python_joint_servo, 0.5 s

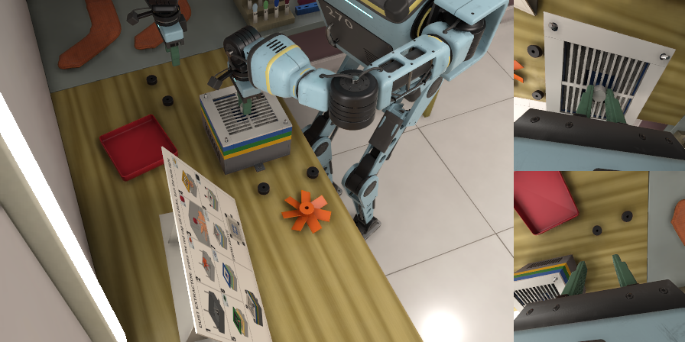R joints 116 57 -88 108 91 -93 69, 482 -301 184, 0 -1 -100, -32 -95 1, 48. L joints 117 3 -97 92 92 -83 70, 430 -64 139, 0 -1 -100, -32 -95 1, 22. Torso joints 423. Base. Camera 1068 720 1240, -39 -44 -81, -76 65 0
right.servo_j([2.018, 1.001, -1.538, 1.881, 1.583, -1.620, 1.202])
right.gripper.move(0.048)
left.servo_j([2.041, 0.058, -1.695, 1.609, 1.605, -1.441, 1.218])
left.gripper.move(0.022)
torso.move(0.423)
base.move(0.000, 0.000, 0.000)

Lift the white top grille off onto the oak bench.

right.servo_j([2.012, 0.978, -1.537, 1.899, 1.580, -1.618, 1.243])
right.gripper.move(0.029)
left.servo_j([2.106, 0.075, -1.654, 1.620, 1.672, -1.484, 1.210])
left.gripper.move(0.000)
